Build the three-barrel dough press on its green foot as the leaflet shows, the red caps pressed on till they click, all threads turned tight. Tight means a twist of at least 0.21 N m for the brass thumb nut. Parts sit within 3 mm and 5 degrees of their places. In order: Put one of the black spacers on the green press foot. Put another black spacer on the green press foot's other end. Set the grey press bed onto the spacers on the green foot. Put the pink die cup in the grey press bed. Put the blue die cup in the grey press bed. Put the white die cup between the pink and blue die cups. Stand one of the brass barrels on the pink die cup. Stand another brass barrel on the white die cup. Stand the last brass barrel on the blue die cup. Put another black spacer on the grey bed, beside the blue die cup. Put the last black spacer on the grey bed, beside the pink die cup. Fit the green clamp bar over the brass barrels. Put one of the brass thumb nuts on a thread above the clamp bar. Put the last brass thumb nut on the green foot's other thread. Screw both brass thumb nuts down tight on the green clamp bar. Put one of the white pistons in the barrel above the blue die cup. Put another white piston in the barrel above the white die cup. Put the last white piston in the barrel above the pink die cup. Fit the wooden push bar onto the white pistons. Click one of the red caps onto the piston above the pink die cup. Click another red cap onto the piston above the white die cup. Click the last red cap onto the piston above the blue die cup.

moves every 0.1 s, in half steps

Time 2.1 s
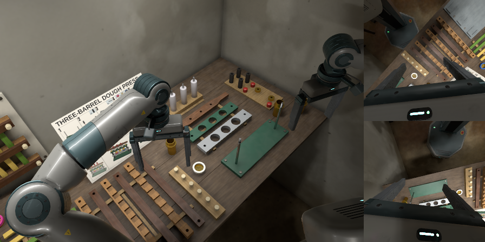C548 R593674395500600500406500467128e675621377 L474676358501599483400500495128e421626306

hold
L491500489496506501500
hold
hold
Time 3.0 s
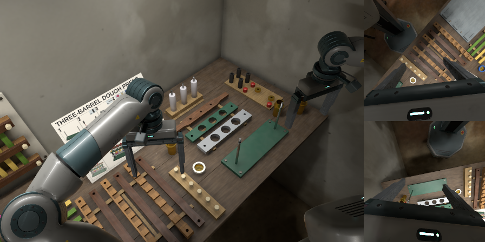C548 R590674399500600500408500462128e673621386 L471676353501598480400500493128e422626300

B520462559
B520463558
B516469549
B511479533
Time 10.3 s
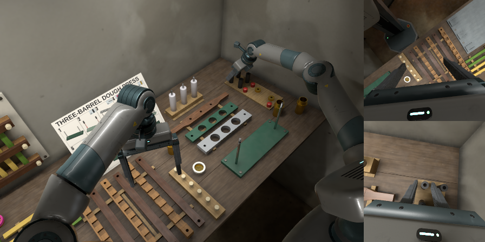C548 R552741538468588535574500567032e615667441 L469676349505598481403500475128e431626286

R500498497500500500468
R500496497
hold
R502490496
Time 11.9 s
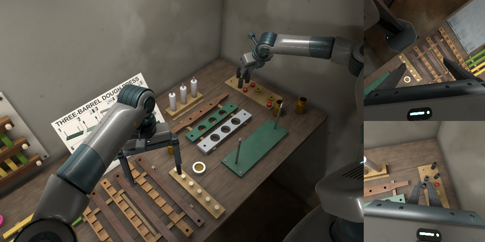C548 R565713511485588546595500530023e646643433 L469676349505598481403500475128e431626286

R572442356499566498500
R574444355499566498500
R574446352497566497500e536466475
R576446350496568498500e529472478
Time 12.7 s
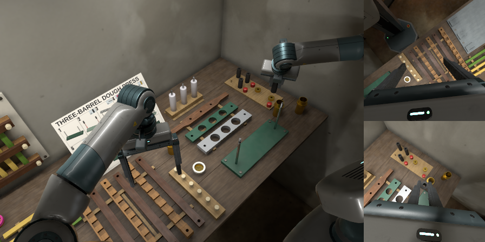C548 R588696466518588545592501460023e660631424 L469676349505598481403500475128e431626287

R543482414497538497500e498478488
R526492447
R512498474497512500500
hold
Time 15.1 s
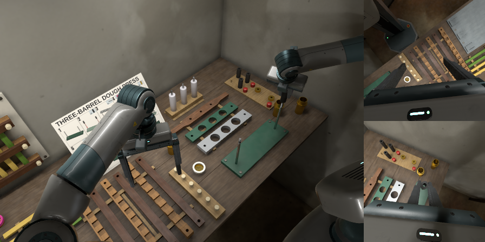C548 R592695451526588540584500445023e660627422 L469676349505598481403500475128e431626287

R499508490
R500510494
R500512497
R500512497
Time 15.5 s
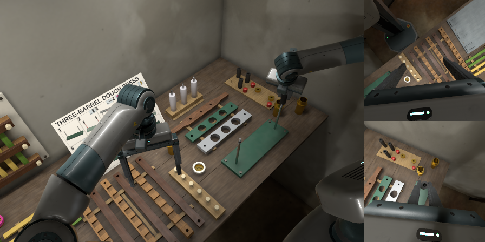C548 R592697450526588540584500445023e659628423 L469676349505598481403500475128e431626287

R500514497
R500514497
R502512499
R502512499
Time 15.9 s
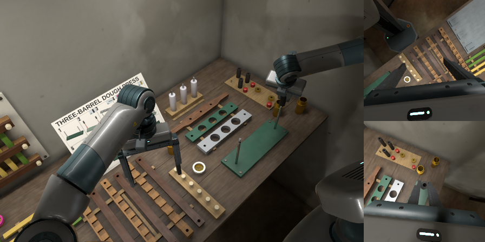C548 R592699450526588540584500445023e659629424 L469676349505598481403500475128e431626287

R502512499
R500514497
R500514497
R500514497
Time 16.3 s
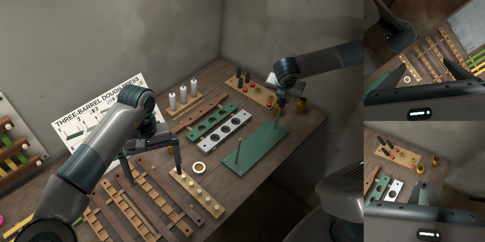C548 R592701450526588540584500445023e659630424 L469676349505598481403500475128e431626287

R500512497
R502512499
R502510499
R500498497
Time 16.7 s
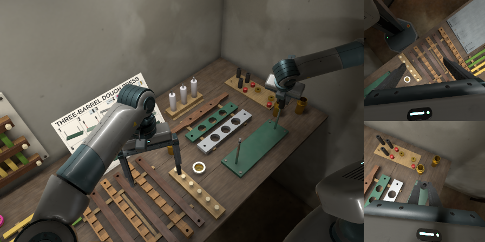C548 R592703450526588540584500445023e659631425 L469676349505598481403500475128e431626287

R502498499
hold
hold
hold
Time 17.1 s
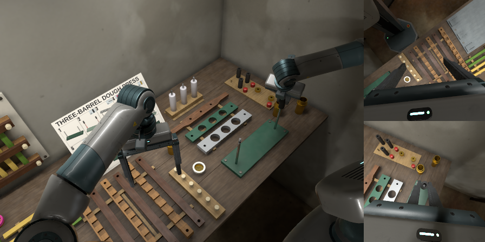C548 R592703450526588540584500445023e659631425 L469676349505598481403500475128e431626287

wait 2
R500498500
R498500501
R497500500
R497498497
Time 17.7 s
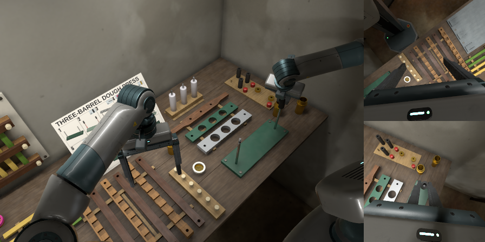C548 R592703450526588540584500445023e658631425 L469676349505598481403500475128e431626287

R498498494
R499498493
R502498493
R503498495
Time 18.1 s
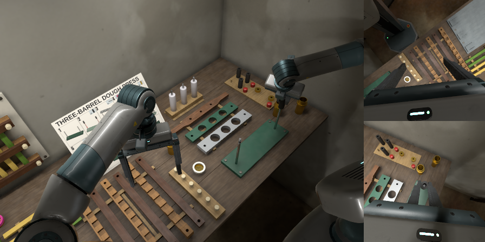C548 R592703450526588540584500445023e658631425 L469676350505598481403500475128e431626287

R505498496
R504498499
R503498500
R501498502
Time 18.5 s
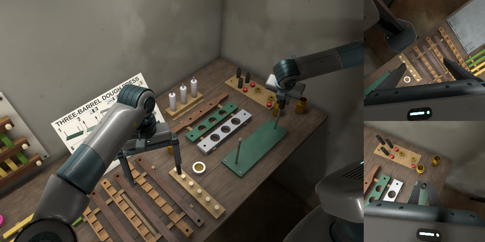C548 R592703450526588540584500445023e659631425 L469676349505598481403500475128e431626287

R498498501
R497498500
R497502497
R499506496
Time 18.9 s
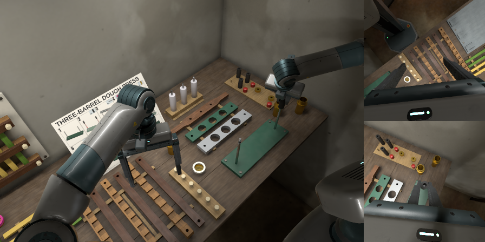C548 R592703450526588540584500445023e659631425 L469676349505598481403500475128e431626287

R502506496
hold
hold
hold
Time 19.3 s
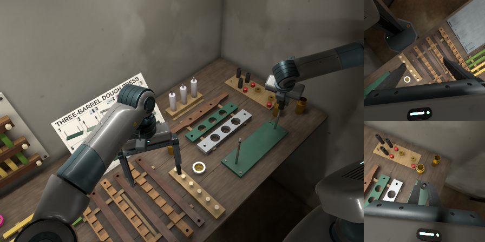C548 R592704450526588540584500445023e659632425 L469676349505598481403500475128e431626287

R500524497
R500550497
R500576497e483530520
R500588497
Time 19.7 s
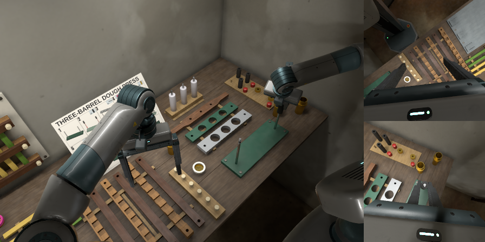C548 R592712450526588540584500445023e658634427 L469676349505598481403500475128e431626287

R500594497
R500596497500500500500
R500594497
R502592499
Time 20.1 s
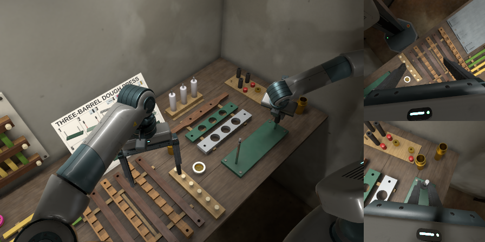C548 R592728450527588540584500445023e655641431 L469676349505598481403500475128e431626287

R502584499e488562523
R500570497e491558521
R500546497
hold
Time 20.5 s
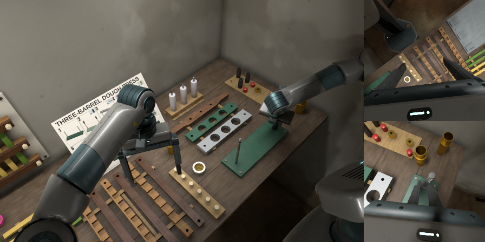C548 R592739450527588540584500445023e653650434 L469676350505598481403500475128e431626287

hold
hold
hold
hold
R502504499500500500523
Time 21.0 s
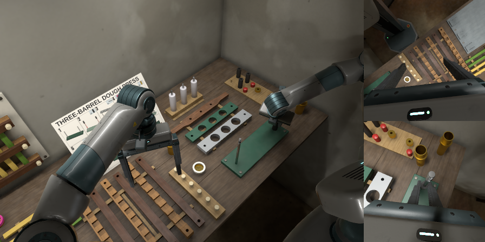C548 R592739450526588540584500445023e653650434 L469676349505598481403500475128e431626287

hold
hold
R500490497
R500464497
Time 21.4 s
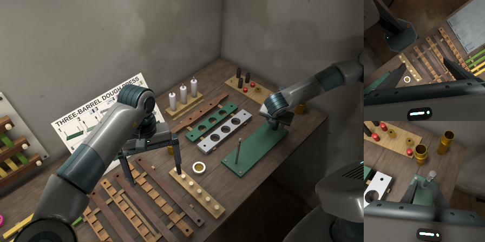C548 R592739450527588540584500445046e653651434 L469676350505598481403500475128e431626287

R500430497
R500388500e516448479
R501358502e522434471
R499342508500498500500e521428466
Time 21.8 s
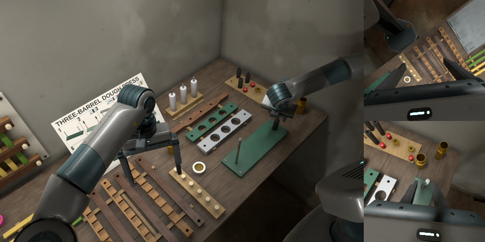C548 R592725450526588540584500445046e656644431 L469676349505598481403500475128e431626287

R500346516500496500500e518436469
R499376527500492497500e512452477
R498414541502490499500e507474486
R496460566503486497500e503496497
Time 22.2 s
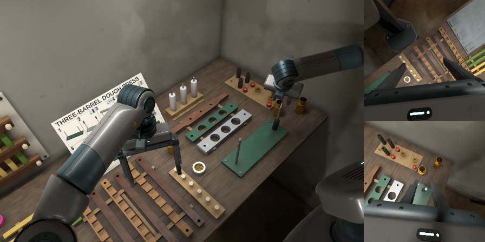C548 R592704454525588541585500448046e659635427 L469676349505598481403500475128e431626287

R493496592503480497500e500514506
R489522624506474498500e497530513
R484534646507468496500e494538518
R479542661509464498500e487542522
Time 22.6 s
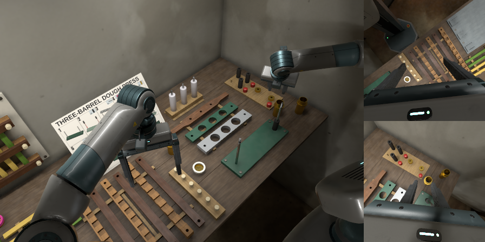C548 R590705472521587545591499459046e660639428 L469676349505598481403500475128e431626287

R474544668509462498500e478542524
R468544670510460499500e467540525
R461544671510460499500e456542529
R454544669512460498500e445542531
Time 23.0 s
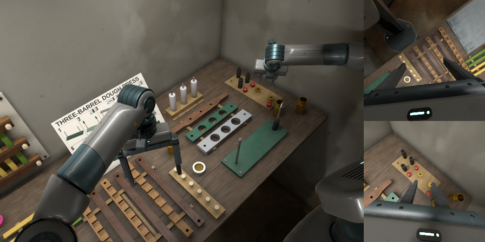C548 R585712498512585551598499479046e655645431 L469676349505598481403500475128e431626287

R446544666513460500500e433546532
R439546664511460501500e420552533
R433546660511462501500e405558533
R431548654511462501500e392568533
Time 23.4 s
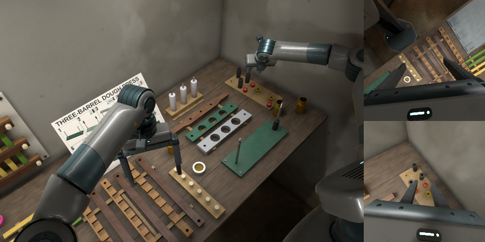C548 R575720525501583556600499500046e643652437 L469676349505598481403500475128e431626286

R432548646511464501500e381574529
R440546621510470502500
R452540592508476504500
R470528554
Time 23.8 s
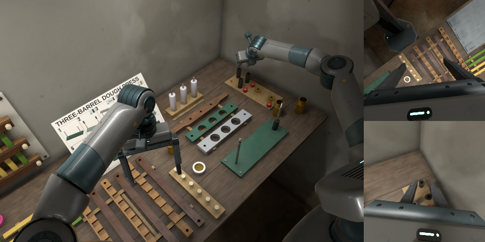C548 R566728546490581558599500517046e626662440 L469676350505598481403500475128e431626286

R485514526
R494504508
R498500501503498500500
hold
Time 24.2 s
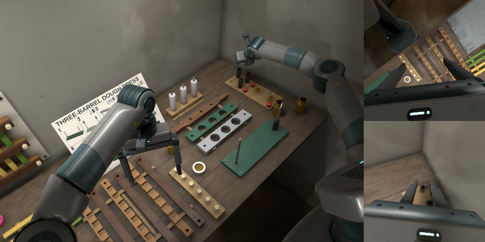C548 R564730549488580559598500520046e623665441 L469676349505598481403500475128e431626286

hold
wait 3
R502496496
hold
R502494496
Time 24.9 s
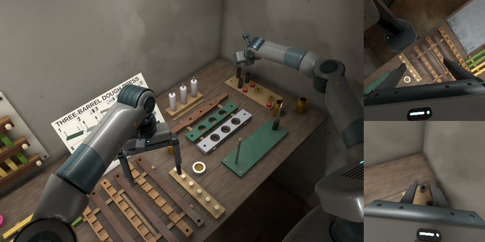C548 R564730549487579559598500521046e623666441 L469676349505598481403500475128e431626286

hold
hold
hold
hold
R500520497
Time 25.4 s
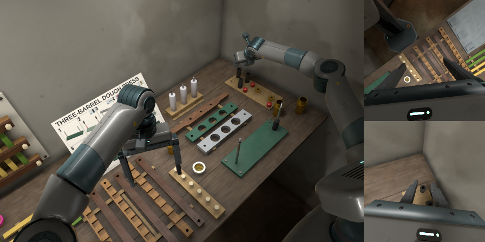C548 R564730549487579559598500521046e623665441 L469676349505598481403500475128e431626286

R500542497
R500560497
R500558497
R500540497
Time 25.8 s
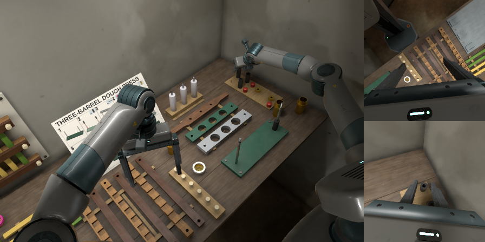C548 R564738549488580559598500521046e622669441 L469676350505598481403500475128e431626286

hold
hold
R499500496
hold
hold
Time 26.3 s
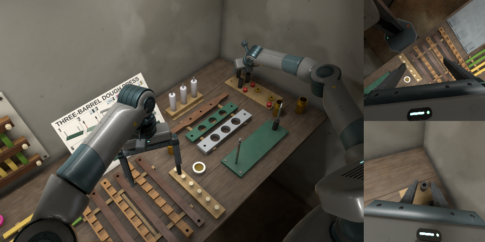C548 R563740549487579559598500521046e622671441 L469676349505598481403500475128e431626286

hold
R502498496500500500460
R502498496500500500460
R502498496500500500460
